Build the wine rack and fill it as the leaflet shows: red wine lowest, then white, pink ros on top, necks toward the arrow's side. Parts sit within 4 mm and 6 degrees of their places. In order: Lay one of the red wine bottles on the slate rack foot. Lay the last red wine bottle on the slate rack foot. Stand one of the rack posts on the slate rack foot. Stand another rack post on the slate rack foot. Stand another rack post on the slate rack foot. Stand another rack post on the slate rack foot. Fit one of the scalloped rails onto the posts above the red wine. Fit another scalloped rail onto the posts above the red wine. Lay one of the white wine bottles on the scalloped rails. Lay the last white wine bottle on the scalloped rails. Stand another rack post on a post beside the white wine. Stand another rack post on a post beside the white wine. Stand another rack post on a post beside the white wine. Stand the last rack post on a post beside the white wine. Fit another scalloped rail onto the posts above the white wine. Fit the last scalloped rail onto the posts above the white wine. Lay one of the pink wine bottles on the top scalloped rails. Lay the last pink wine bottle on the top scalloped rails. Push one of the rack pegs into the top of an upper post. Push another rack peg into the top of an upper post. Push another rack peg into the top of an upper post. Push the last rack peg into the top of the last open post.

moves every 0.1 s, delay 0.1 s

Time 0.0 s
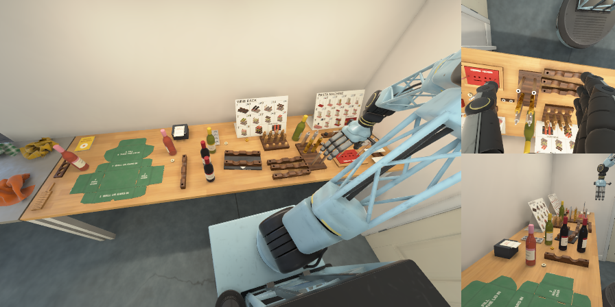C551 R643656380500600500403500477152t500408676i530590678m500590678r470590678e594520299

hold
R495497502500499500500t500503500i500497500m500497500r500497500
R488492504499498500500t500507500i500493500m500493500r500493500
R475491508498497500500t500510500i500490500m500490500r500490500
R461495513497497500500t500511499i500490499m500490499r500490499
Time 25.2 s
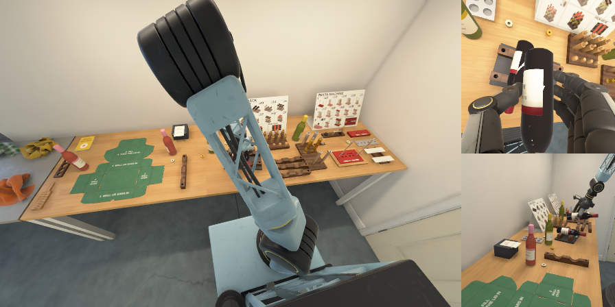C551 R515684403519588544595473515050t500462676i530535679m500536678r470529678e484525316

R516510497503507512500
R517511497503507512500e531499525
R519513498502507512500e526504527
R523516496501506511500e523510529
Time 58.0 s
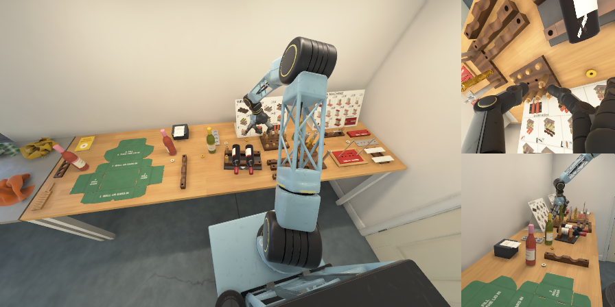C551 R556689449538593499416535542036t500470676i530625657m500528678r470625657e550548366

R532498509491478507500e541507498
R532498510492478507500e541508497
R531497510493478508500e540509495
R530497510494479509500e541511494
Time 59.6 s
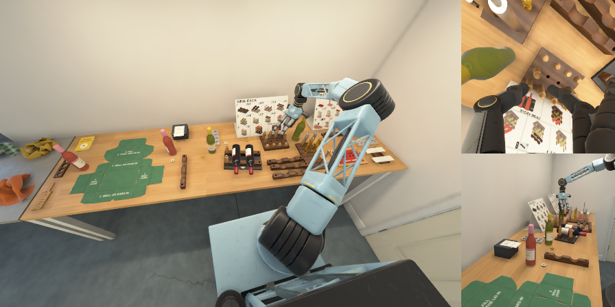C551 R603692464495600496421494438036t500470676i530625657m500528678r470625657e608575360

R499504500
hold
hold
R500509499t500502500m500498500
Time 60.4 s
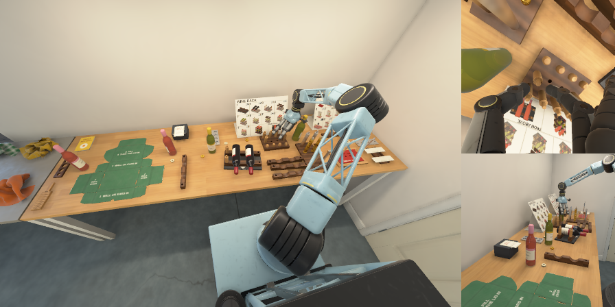C551 R602702464495600496421494439027t500473675i530622659m500523676r470623659e608580363

R499525498t500498501i500503497m500504502r500503498
R500519499
R499513500r500501499
R499506500
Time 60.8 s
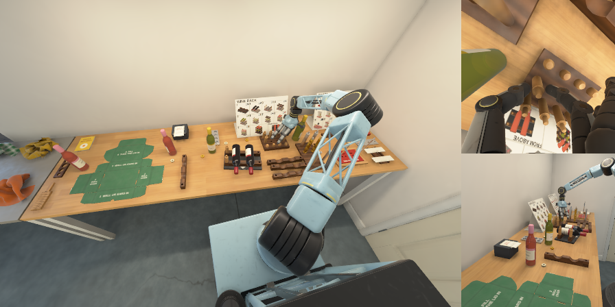C551 R602712463495600496421494439029t500472676i530624657m500525678r470625657e610586365

Ri500501500
R500500499r500503498
hold
Rt500502500m500498500r500502498
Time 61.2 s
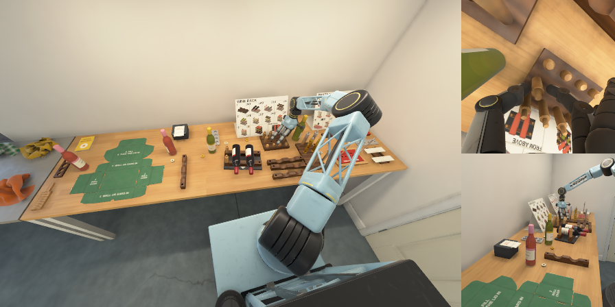C551 R602713463495600496421494439031t500472676i530626656m500526678r470623658e610587365

Rt500505500m500495500
hold
Rt500505500m500495500
Rt500505500m500495500
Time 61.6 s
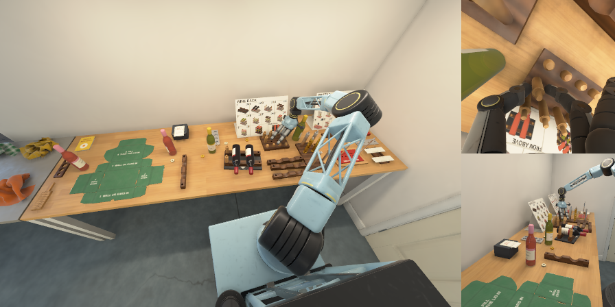C551 R602713463495600496421494439023t500476676i530625657m500522678r470625657e610587365

Rt500505498i500499500m500492497r500499501
Rt500514494i500496503m500477490r500494505
Rt500522490i500493506m500466482r500493506
Rt500519492i500492506m500470486r500493506
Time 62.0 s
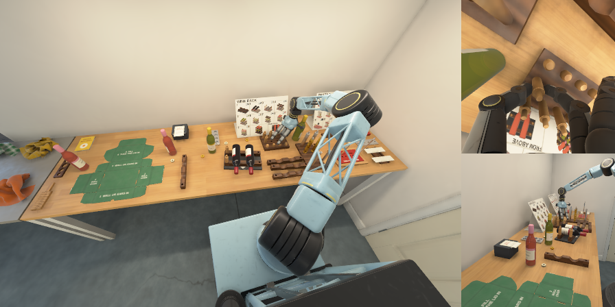C551 R602713463495600496421494439018t500478675i530619662m500519677r470622659e610587365

Rt500519492i500494505m500470486r500492506
Ri500495503r500492506
Ri500498501r500492506
Ri500498501r500492505
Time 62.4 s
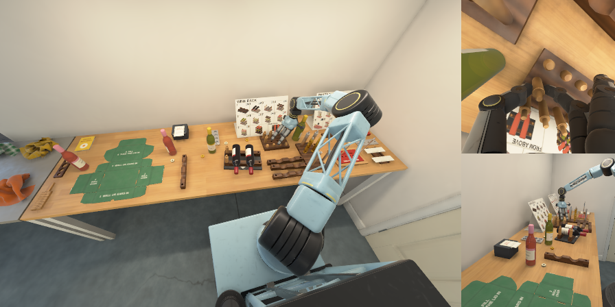C551 R602713463495600496421494439017t500479675i530609669m500519677r470613667e610587365

R500498500i500494504r500492505
R500490500
R499481499r500494503
R491475491500501500500
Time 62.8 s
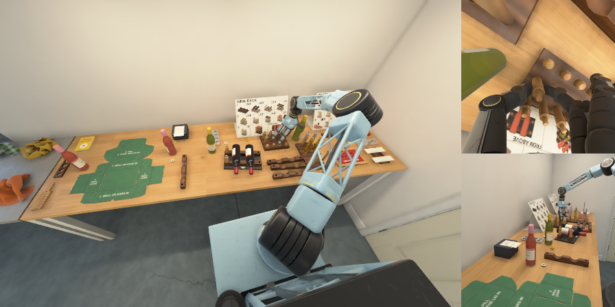C551 R602711463495600496421494439017t500479675i530604672m500519677r470604672e609586365

R482475481500502500500r500495502
R471479470500505500500i500501499r500495502
R465484462500507501500r500495502
R461487458499509501500
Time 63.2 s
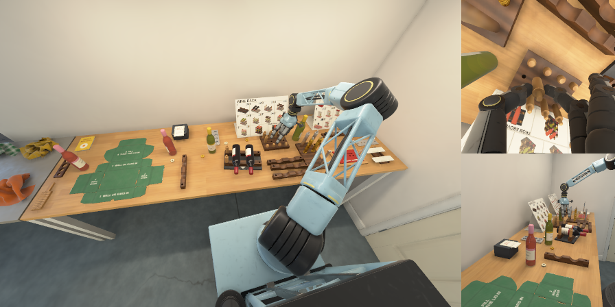C551 R593702454495600497418494443017t500479675i530603673m500519677r470598675e608574359

R461488458499509501500i500498501r500497501e490463481
R460488458499509501500e487464482
R461489458499509501500i500496502e485465482
R461488458499509501500e482466482
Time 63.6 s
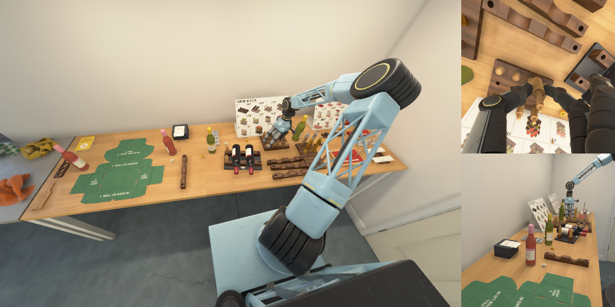C551 R577697437494600497411494454017t500479675i530602673m500519677r470594676e603558351

R460488459499509501500e480468482
R461488458499509501500i500497501e478469482
R461488458499509501500e477470483
R461488459499509501500e476471483
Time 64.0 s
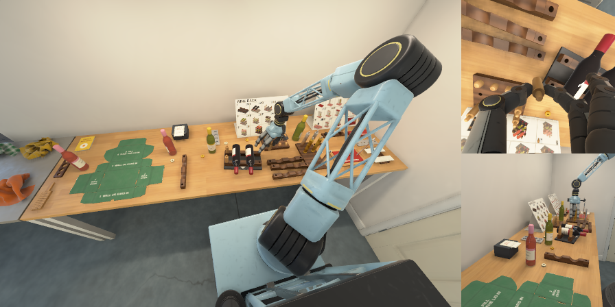C551 R561692420494600498406493466017t500479675i530599675m500519677r470594676e594543344

R462491461499508501500i500497501e476475485
R469503468499506500500e482486494
R479515477
R489520489499501501500
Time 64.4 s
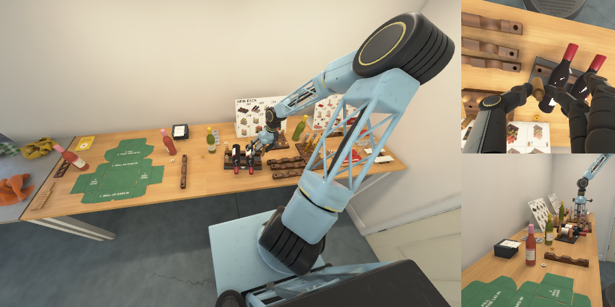C551 R548691406494600499403494476017t500479675i530595676m500519677r470594676e584533339

R497518497
R500510500
hold
R500500500
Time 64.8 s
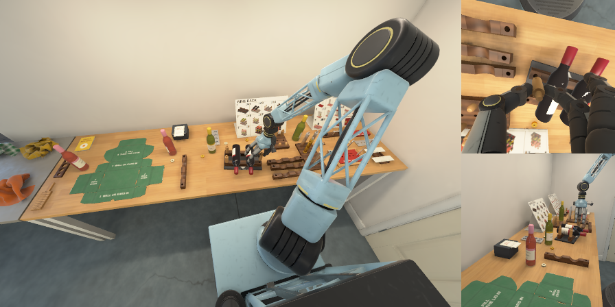C551 R546697404493600498403492477017t500479675i530595676m500519677r470594676e583536343

hold
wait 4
R501506501
R501511501
R501513501
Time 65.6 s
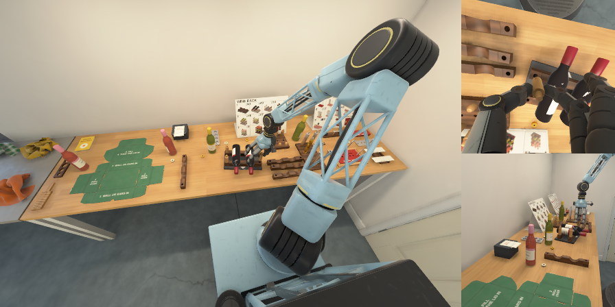C551 R546698404493600498403492477017t500479675i530595676m500519677r470594676e583537343

R500510501
R500508500
R500507500
hold
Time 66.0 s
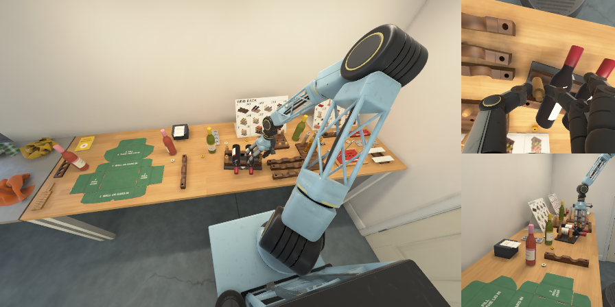C551 R546703404493600498403492477017t500479675i530595676m500519677r470594676e583539347

hold
hold
hold
R500504500
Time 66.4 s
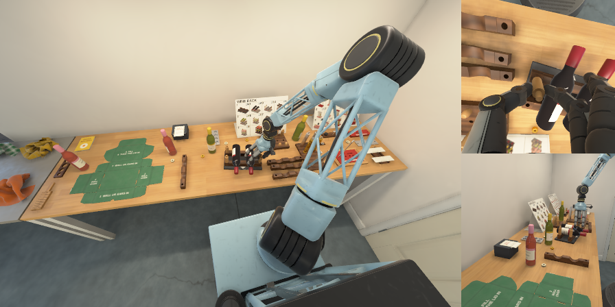C551 R546704404493600498403492477017t500479675i530595676m500519677r470594676e583540347

R500507500
R500508500
R500506500
R500504500
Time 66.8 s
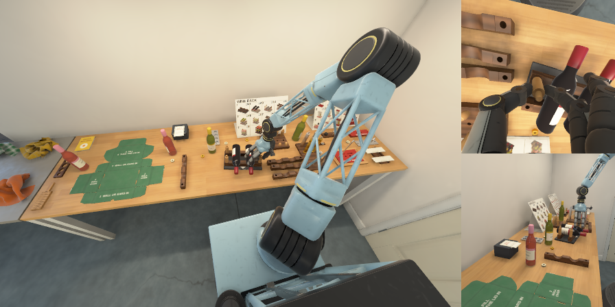C551 R546706404493600498403492477017t500479675i530595676m500519677r470594676e583541349

hold
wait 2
Rt500510496m500484494
R500499499t500499500m500499500
Rm500501500
